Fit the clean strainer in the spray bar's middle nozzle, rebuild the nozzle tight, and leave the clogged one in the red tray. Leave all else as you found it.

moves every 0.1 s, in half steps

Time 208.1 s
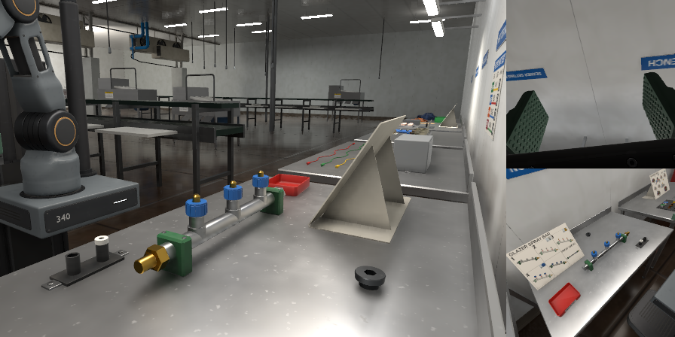C511 R384520388575507434566497575094e358447468

hold
R510500502502494498500
R526502503506488499500
R555506508514474499500
R585510516523460498500
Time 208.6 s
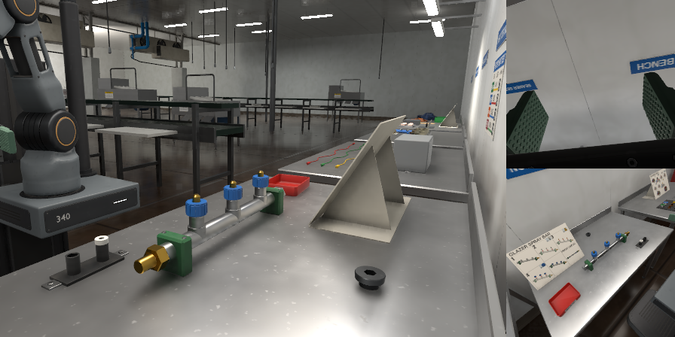C511 R392521389583511446555490583094e359447466

R605514526532448502500
R617516538537442509500
R621518549542440516500
R619522559542438524500
R612524566540440534500
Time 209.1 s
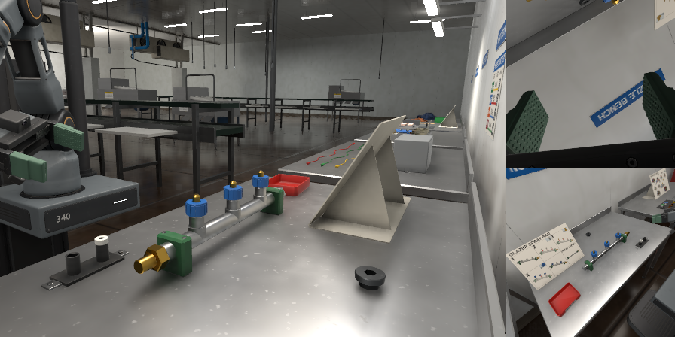C511 R423526401595532501511462592094e365450460

R605524570537444542500
R597522571532450549500
R587520569525454553500
R581518566514460557500
R576516561505466560500
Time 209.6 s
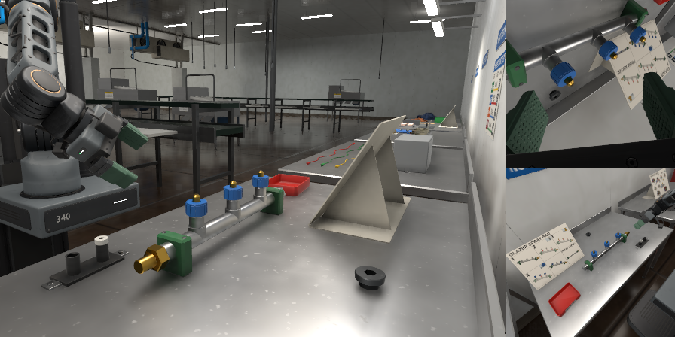C511 R446531419561565546498443582094e378453456

R573514556495472560500
R572514550485478558500
R577514547476484552500
R581516544469490547500
R585518544462494540500
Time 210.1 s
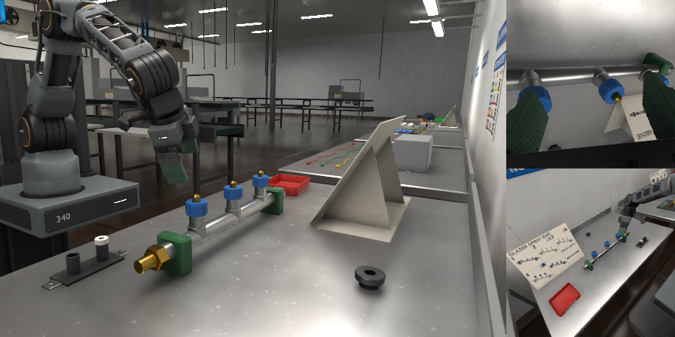C511 R466535431514592538508461592094e395457459

R591522546456496530500
R589526545454500520500
R583528544457502512500
R564524536466502506500
R542518524480500500500
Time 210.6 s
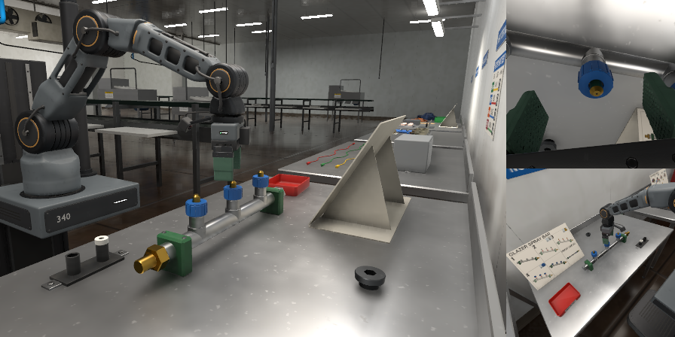C511 R486542442499600503511497599094e411464468

R518510512490500498500
R506504503
hold
hold
R500502498500500500460
R500514498
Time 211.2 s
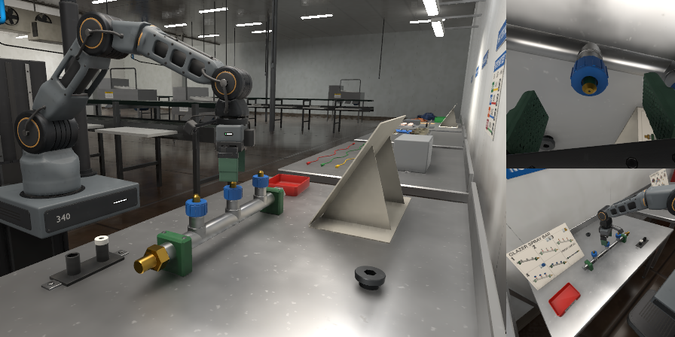C511 R488543442500600500511500599094e412465469

R502528498
R502538498
R502542498
R500536500
R498528500
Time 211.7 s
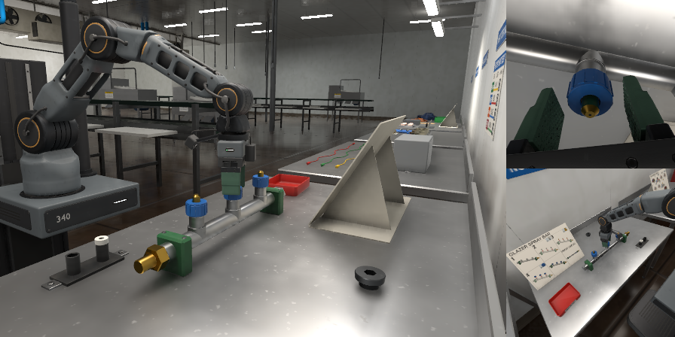C511 R488552442500600500511500599055e415468468

R498514500
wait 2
R500500500500500500460
R500500500500500500460
R500500500500500500460
hold
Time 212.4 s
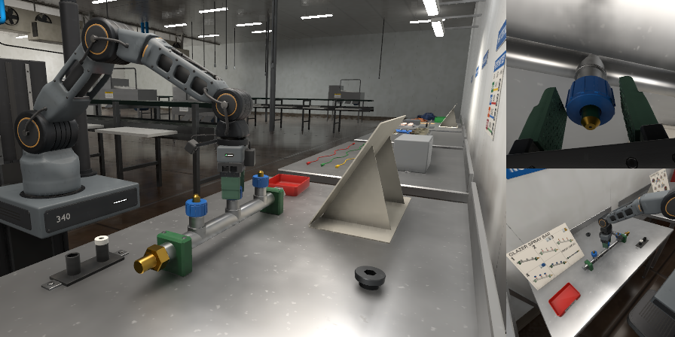C511 R488554442500600500511500599050e416469468

hold
R500500500500500500460
R500500500500500500490
R500500500500500500490
R500500500500488500490
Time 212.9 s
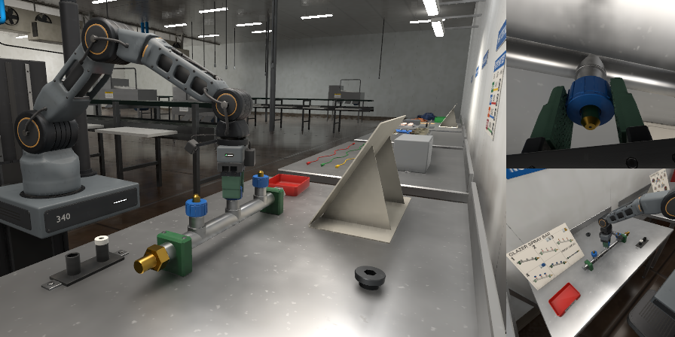C511 R488554442500600500510500599039e416469468

R500500500500466500500
R500500500500436500500
R500500500498408500500
R500498498498392500500
R500498498498386500500
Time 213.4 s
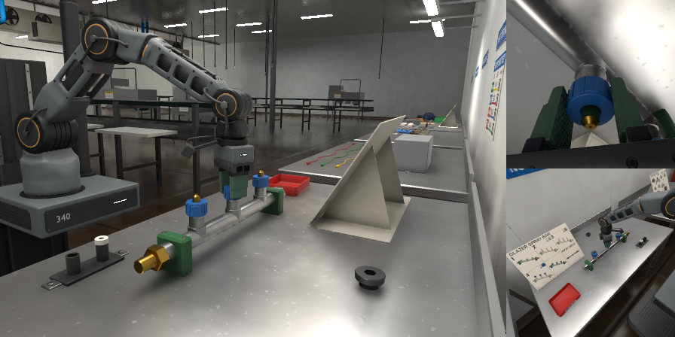C511 R488554442500600501442499581039e416469468

R500498498498386500500
R500498498496384499500
R502498498496384499500
R502498498496384499500
R502498498498384500500
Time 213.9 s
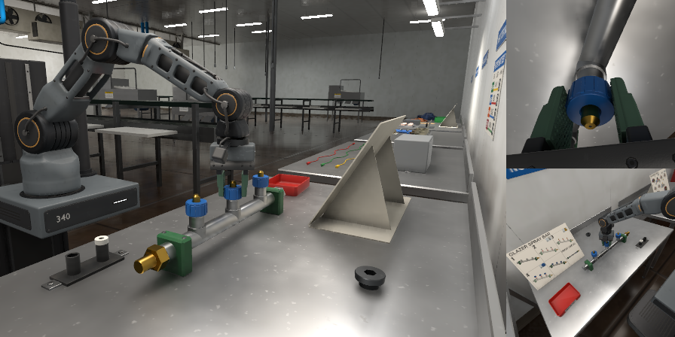C511 R488553442499600500400500491039e416469468

R502498498498386500500
R502498498498384500500
R502498498498384500500
R502498498498386500500
R504498499498386500500
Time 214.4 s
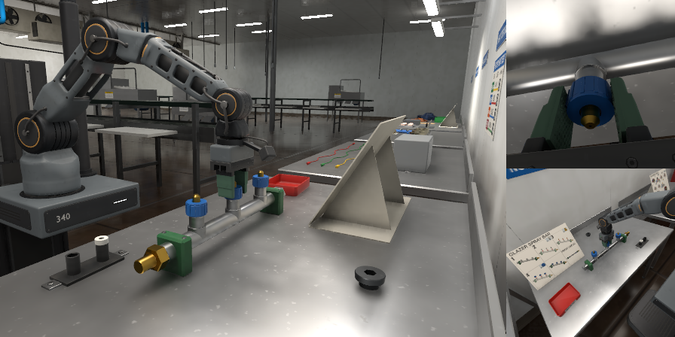C511 R488553442499600501457501410039e416469468

R504498499498384500500
R504498499496384499500
R504498499496384499500
R504498499496384497500
R504498499496384497500
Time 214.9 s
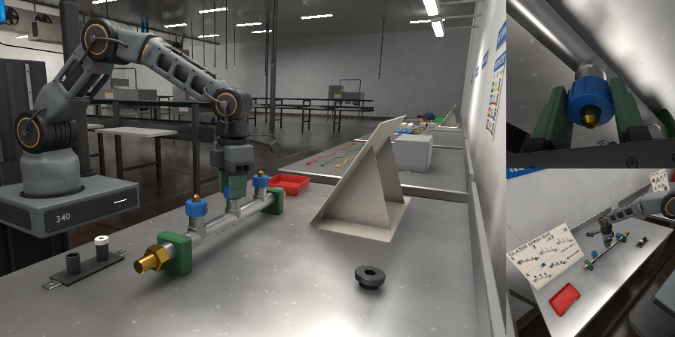C511 R488553442499600501557501418039e416469468

R504498499496386497500
R504498501496386497500
R504498501496384497500
R504498501498384498500
R504498501498384498500
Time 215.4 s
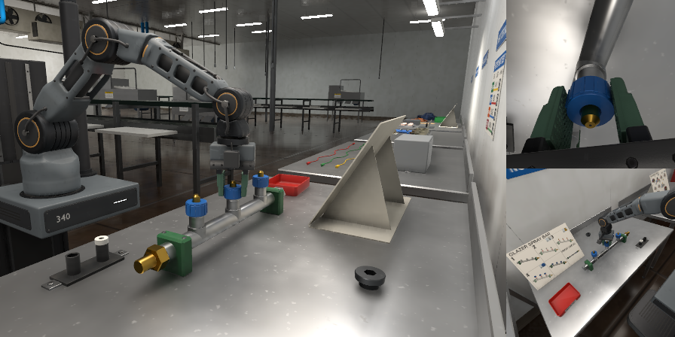C511 R488553442499600501600501507039e416469468

R502498500498384498500
R502498500498384498500
R502498500498396498510
R502500500498418498500
R502500500500460498500
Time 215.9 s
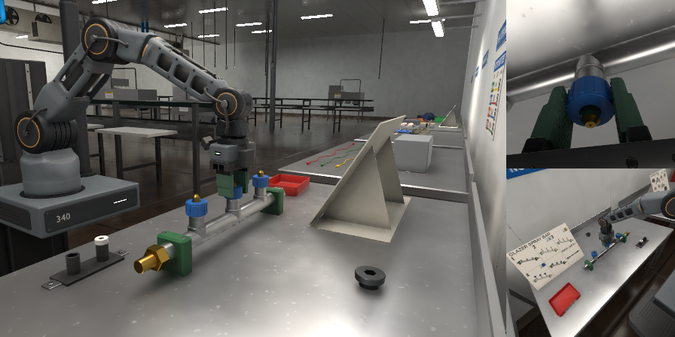C511 R488553442500600500558500581039e416469468

R502500500500512500500
R502500500500558500500
R500500500500592498500
R498500500500610498500
R498500500502616498500
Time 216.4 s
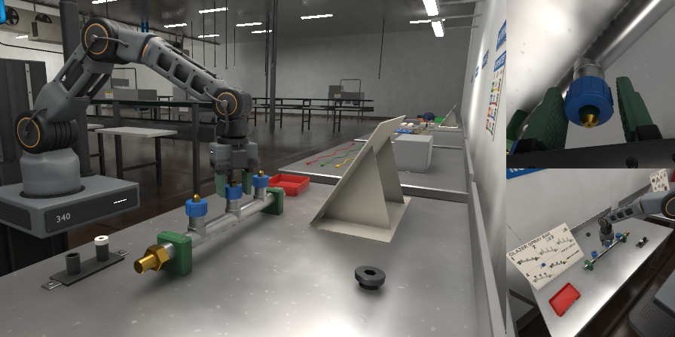C511 R488553442500600500596500527049e415469468

R500500500502614500500
R500500500502614500500
R500500500500616500500
R500500500500616498500
R500500500500614498500
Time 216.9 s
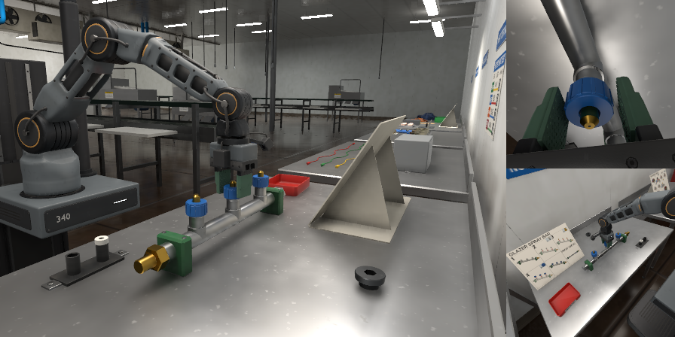C511 R488553442500600500572499430049e415469468

R500500500502614500500
R500500500502614500500
R500500500502616498500
R500498500500616498500
R500498500502616500500
